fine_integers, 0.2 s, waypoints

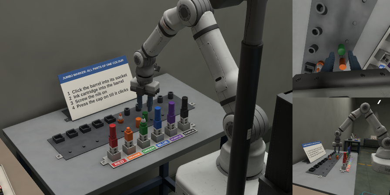R 568 66 66, 0 0 -100, -87 -49 0, 34. Base. Camera -820 907 1036, 74 -45 -49, -52 -85 -1
56802,6615,6620,-27109,15800,27,3425,0,0,0

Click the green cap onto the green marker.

56838,6622,6333,-27131,15789,5,3425,7,1,0
